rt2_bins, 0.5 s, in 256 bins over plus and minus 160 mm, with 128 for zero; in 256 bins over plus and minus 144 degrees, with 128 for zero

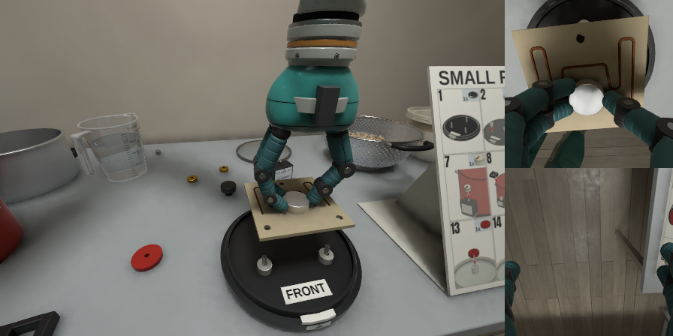R 440 -375 300, 0 0 -100, 71 71 0, 126, tips 0 -75 146, 12 74 147, -12 74 147. L 378 124 122, -1 1 -100, 62 -79 -1, 24, tips 0 21 145, 12 -20 146, -12 -21 146. Base. Head 36 29. Camera 182 53 272, 71 51 -48, 59 -81 0

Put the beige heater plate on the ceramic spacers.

0 128 128 128 128 128 128 0 128 128 128 128 128 128 128 128 128 128 128 103 128 128 128 235 128 129 129 128 128 128 128 128 128 128 128 128 128 128
